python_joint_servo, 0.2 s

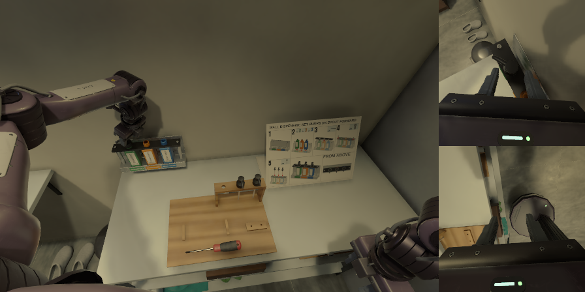R joints 94 72 -114 131 -75 -15 35, 327 -278 230, 2 -4 -100, -92 -38 0, 50. L joints 90 49 -111 61 -74 -18 4, 574 523 246, 7 47 -88, 99 -16 -1, 46. Torso joints 918. Base. Head 16 47. Camera 135 21 808, 65 19 -73, 28 -96 0
right.servo_j([1.636, 1.257, -1.994, 2.288, -1.302, -0.262, 0.609])
right.gripper.move(0.050)
left.servo_j([1.569, 0.860, -1.930, 1.057, -1.284, -0.318, 0.063])
left.gripper.move(0.046)
torso.move(0.918)
base.move(0.000, 0.000, 0.000)
head.move(0.280, 0.820)

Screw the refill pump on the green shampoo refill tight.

right.servo_j([1.636, 1.260, -1.994, 2.291, -1.302, -0.264, 0.609])
left.servo_j([1.521, 0.829, -1.933, 0.973, -1.245, -0.303, 0.066])
left.gripper.move(0.027)
